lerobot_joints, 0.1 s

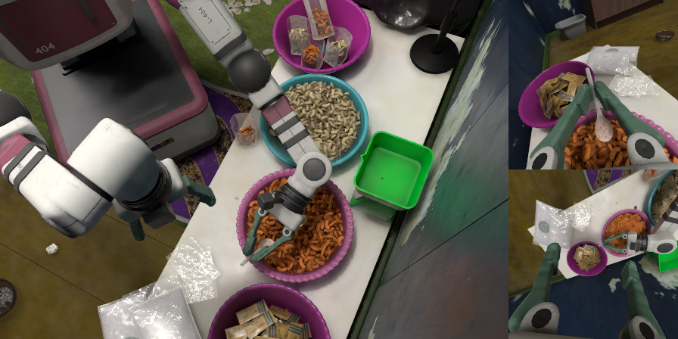R joints 100 -1 23 -158 115 -151, 526 54 520, 0 0 -100, 0 100 0, 100. L joints 35 19 34 -86 69 -104, 577 130 257, 37 -86 -36, -92 -40 0, 5. Torso joints 147. Camera 762 149 1119, -37 6 -93, 43 90 -11
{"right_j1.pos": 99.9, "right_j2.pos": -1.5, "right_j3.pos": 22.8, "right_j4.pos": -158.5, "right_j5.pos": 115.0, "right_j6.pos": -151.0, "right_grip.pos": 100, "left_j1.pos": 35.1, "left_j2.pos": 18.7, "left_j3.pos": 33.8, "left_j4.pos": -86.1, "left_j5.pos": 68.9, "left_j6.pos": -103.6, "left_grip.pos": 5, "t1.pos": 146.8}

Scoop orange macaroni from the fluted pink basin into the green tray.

{"right_j1.pos": 99.9, "right_j2.pos": -1.5, "right_j3.pos": 22.8, "right_j4.pos": -158.5, "right_j5.pos": 115.0, "right_j6.pos": -151.0, "right_grip.pos": 100, "left_j1.pos": 35.5, "left_j2.pos": 19.6, "left_j3.pos": 30.1, "left_j4.pos": -85.6, "left_j5.pos": 70.2, "left_j6.pos": -106.5, "left_grip.pos": 0, "t1.pos": 146.8}
